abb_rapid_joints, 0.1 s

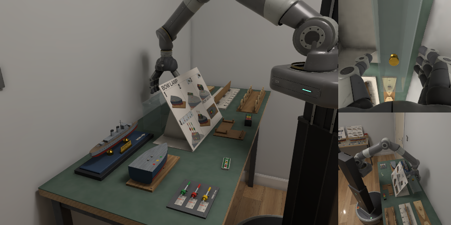R joints 59 54 -8 75 -8 60 -39, 358 -600 960, 1 -1 -100, 70 -72 1, 121, tips 0 -73 176, 30 71 179, 0 71 178, -30 71 179. Torso joints 868. Base. Camera 820 664 1334, -33 -88 -35, -93 36 -2
MoveAbsJ [58.7,53.8,-8.0,75.1,-7.6,59.7,-39.0], vmax, fine, tool0;
g_MoveTo 121.3;
Set_thumb [0.0,-73.5,176.1];
Set_index [30.3,71.0,178.6];
Set_middle [0.0,71.1,178.4];
Set_ring [-30.3,70.8,178.6];
Set_torso [867.9];
Set_base [0.0,0.0,0.0];

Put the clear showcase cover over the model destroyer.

MoveAbsJ [58.9,55.6,-7.7,75.4,-6.4,56.7,-38.1], vmax, fine, tool0;
g_MoveTo 121.5;
Set_thumb [0.0,-73.6,176.3];
Set_index [30.3,70.6,178.2];
Set_middle [0.0,70.6,178.0];
Set_ring [-30.3,70.3,177.9];
